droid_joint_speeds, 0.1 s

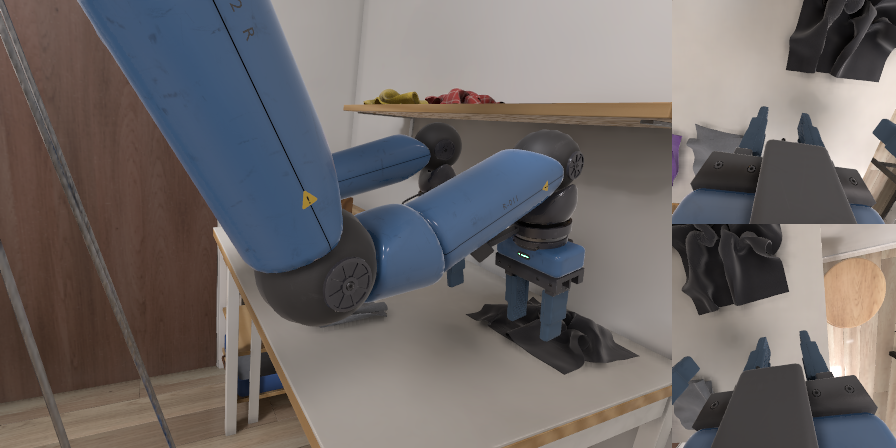R joints -9 23 89 -1 -98 9, 610 -138 94, 24 2 -97, 0 -100 -2, 44. L joints -21 25 86 -4 -97 19, 600 36 95, 24 -2 -97, -1 -100 2, 44. Torso joints 632. Base. Camera 134 -460 336, 43 87 -25, 90 -42 8

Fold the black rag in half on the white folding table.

[0.00, 0.01, -0.02, 0.00, 0.01, 0.00, 0.53, 0.00, -0.01, 0.03, 0.00, -0.02, 0.00, 0.53, -0.096, 0.000, 0.000, 0.00]
